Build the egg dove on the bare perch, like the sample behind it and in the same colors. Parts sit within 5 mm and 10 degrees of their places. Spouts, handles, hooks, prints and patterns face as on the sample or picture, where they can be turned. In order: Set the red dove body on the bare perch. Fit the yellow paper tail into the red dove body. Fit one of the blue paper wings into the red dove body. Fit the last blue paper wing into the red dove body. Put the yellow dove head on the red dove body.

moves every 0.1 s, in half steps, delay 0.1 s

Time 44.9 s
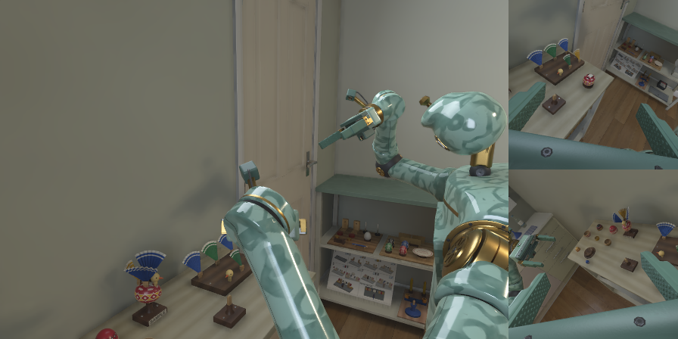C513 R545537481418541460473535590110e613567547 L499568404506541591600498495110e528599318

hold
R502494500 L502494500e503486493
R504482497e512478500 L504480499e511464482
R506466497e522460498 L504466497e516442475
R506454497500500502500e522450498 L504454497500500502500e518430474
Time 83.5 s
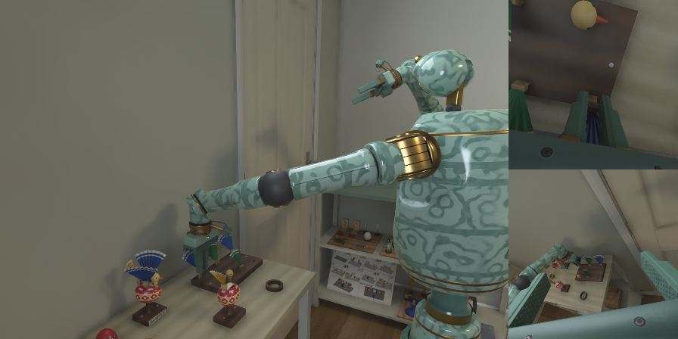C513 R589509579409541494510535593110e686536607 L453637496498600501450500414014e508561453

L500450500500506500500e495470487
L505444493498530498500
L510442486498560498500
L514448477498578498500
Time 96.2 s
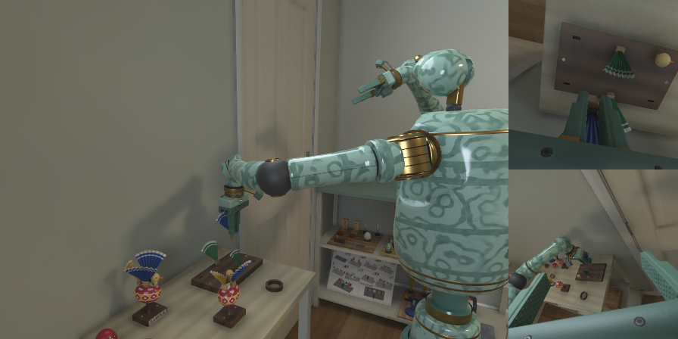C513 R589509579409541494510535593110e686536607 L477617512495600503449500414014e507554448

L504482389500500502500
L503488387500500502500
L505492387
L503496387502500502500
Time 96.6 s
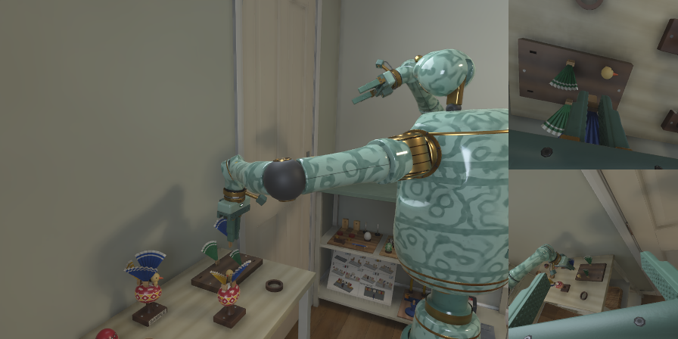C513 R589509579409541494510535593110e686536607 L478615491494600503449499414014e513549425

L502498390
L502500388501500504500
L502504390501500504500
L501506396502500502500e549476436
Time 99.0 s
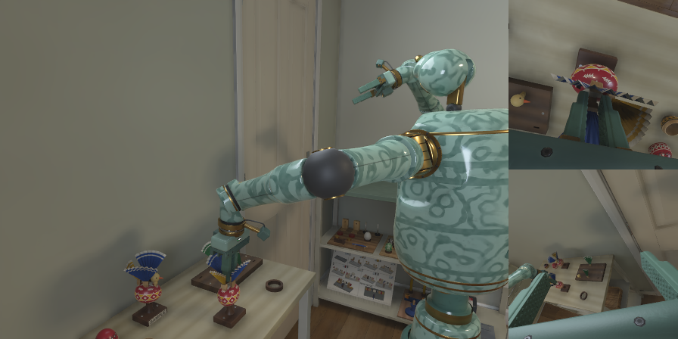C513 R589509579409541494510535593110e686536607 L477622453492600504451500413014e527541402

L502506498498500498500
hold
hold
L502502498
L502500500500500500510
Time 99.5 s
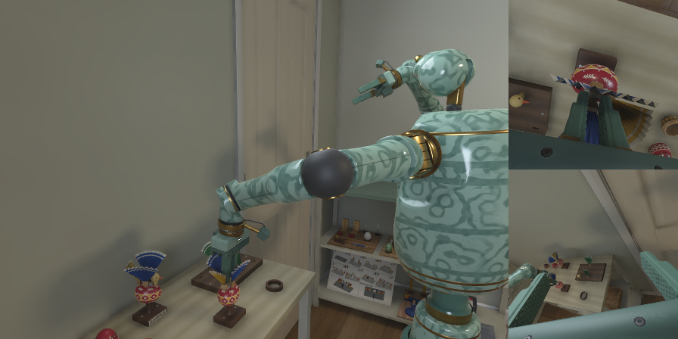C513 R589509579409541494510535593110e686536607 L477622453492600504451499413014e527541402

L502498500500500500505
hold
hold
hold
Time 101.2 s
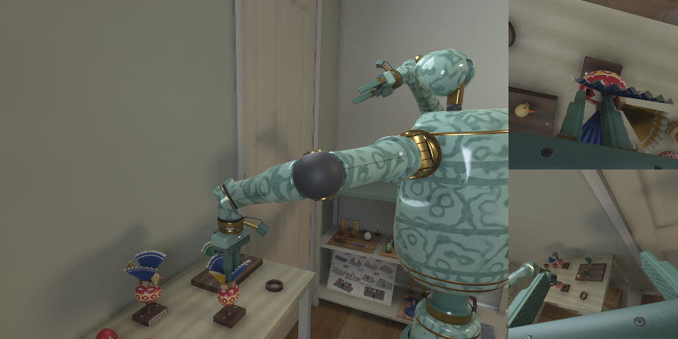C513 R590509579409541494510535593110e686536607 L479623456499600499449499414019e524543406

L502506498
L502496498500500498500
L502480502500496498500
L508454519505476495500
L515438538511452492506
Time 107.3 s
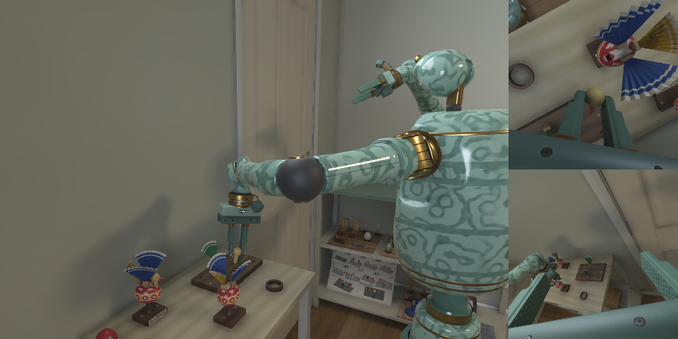C513 R589509579409541494510535593110e686536607 L482613468487597479402485490021e517546415

L501510463472576491500
L500510465472570489500
L494512469476556490500
L493512475482540493500
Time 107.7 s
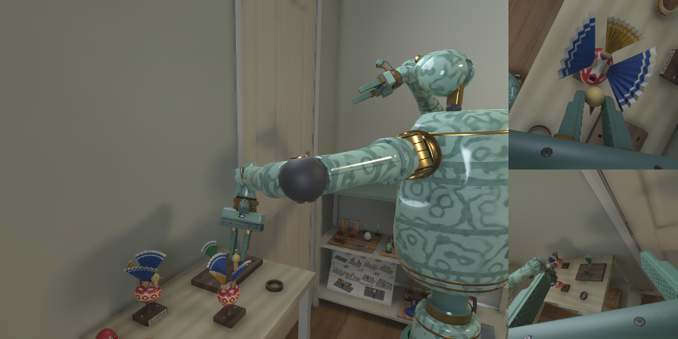C513 R589509579409541494510535593110e686536607 L481615461481593468410496543021e518546413

L495510485491520498500
L499506494
hold
hold
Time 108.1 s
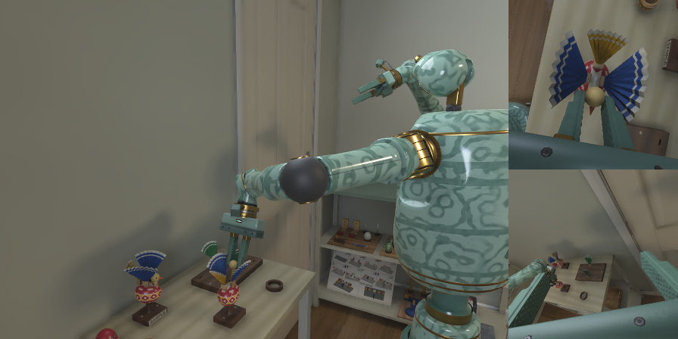C513 R589509579409541494510535593110e686536607 L480617459479592466414499551021e519546413

hold
L500502500500500498500
L500506500500498498500
L500510500
L500510500
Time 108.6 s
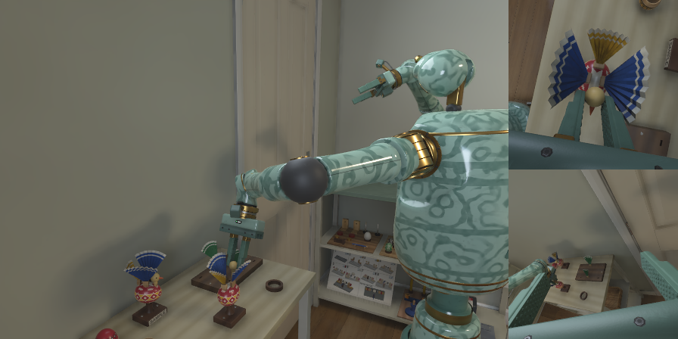C513 R589509579409541494510535593110e686536607 L480618459480592466413500550021e518547414

L500510500
L500512500
L500512500502500500500
L500512500
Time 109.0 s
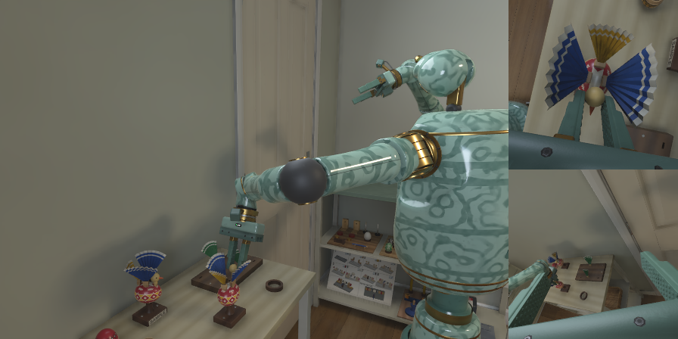C513 R589509579409541494510535593110e686536607 L480620459480592466413500550021e518547414

L502510498
L502512498
L500514498500500498500
L500516498
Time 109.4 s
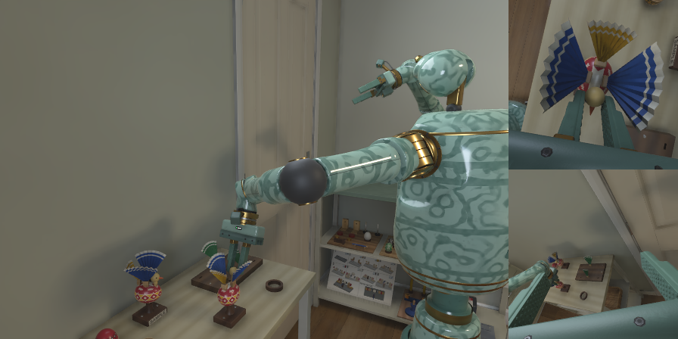C513 R589509579409541494510535593110e686536607 L480622459480592466413499550021e518548415

L502516498
L502514498
hold
hold
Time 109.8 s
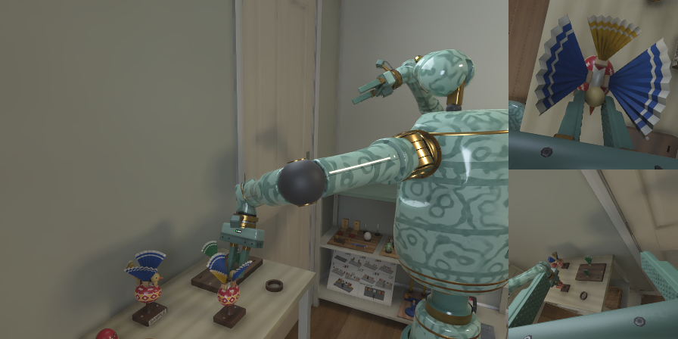C513 R589509579409541494510535593110e686536607 L480624459480592466413500550021e517548415

hold
L500508498
L500510498
hold
hold
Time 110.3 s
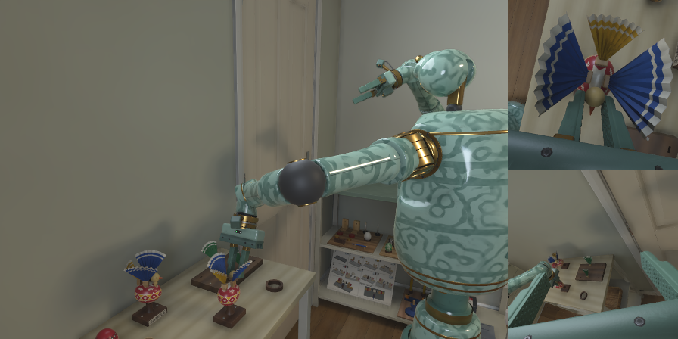C513 R590509579409541494510535593110e686536607 L480624459480592466413500550021e517549415

L500504498
L502500498500500500510
L502498500500500500504
hold
L506496509
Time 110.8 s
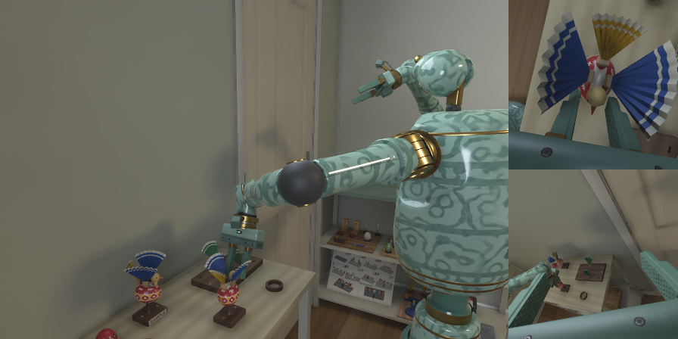C513 R589509579409541494510535593110e686536607 L480624459480592466413500550025e517549415

L514492522500500500503
L527486534
L538480540500500500509
L554468541
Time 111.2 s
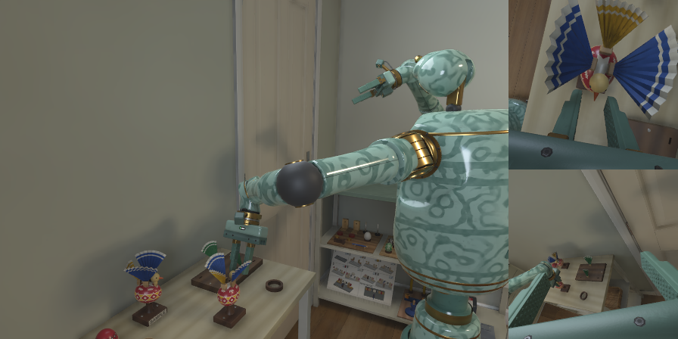C513 R589509579409541494510535593110e686536607 L485622464480592466413500550037e516550418

L570460540500500500509
L574458535
L567460532500500500504
L549470523
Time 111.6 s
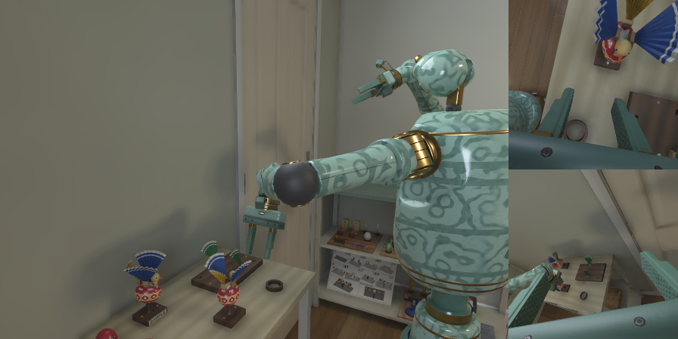C513 R589509579409541494510535593110e686536607 L499614473480592466413499550050e514550421

L529482515
L516492507
hold
hold
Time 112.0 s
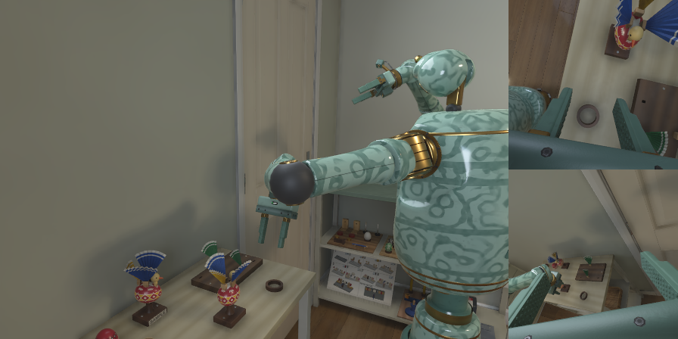C513 R589509579409541494510535593110e686536607 L505610476480592466413499550050e513550423

hold
hold
hold
hold
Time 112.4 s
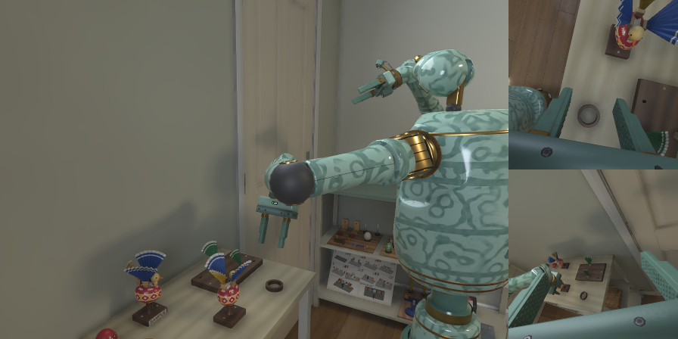C513 R589509579409541494510535593110e686536607 L505610476480592466413499550050e513550423

hold
hold
hold
hold
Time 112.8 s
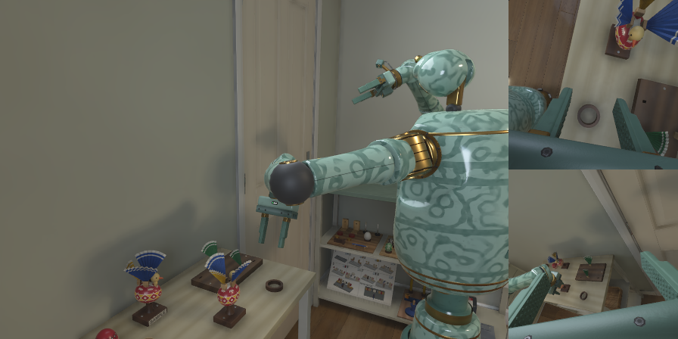C513 R589509579409541494510535593110e686536607 L505610476480592466413499550050e513550423

done
